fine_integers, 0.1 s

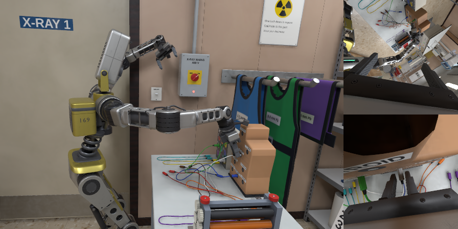R 531 -490 988, 38 -15 -91, -38 -93 0, 22. L 438 46 1391, -10 -78 -62, 51 -58 64, 110. Base. Camera -197 -1172 1385, 47 85 -23, 88 -48 4
53095,-48973,98847,29401,-5725,6237,2245,43765,4610,139137,22028,5534,-4058,11000,0,0,0

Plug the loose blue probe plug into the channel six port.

52845,-48906,99157,29419,-5723,6208,2245,43782,4590,139129,22030,5534,-4058,11000,-6,3,0
